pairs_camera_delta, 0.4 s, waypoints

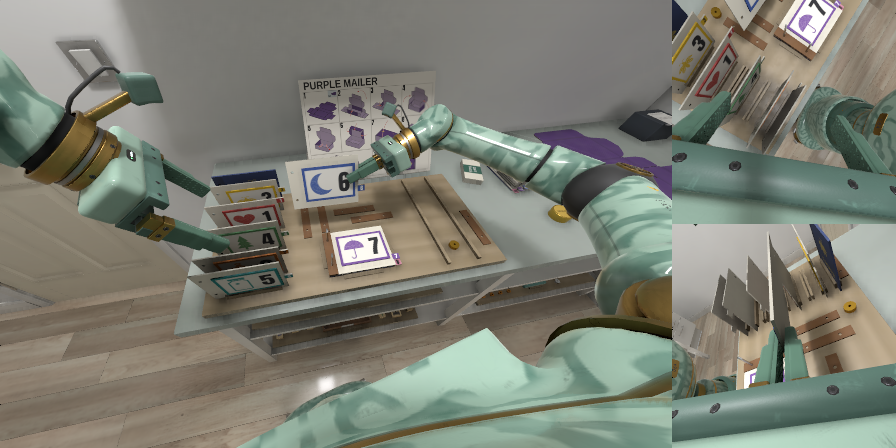R 37 -111 521, -87 46 17, -13 -56 81, 4. L -183 -15 318, 40 37 84, 51 67 -54, 110. Base. Head -21 51. Camera 505, 0 -63 -78

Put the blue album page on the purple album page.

R: position x=+36 y=+44 z=-12 rotation rx=-34.3 ry=+7.7 rz=-3.6 grip=-4 | L: position x=+0 y=+0 z=+0 | base forward=+0 left=+0 turn_left=+0.0
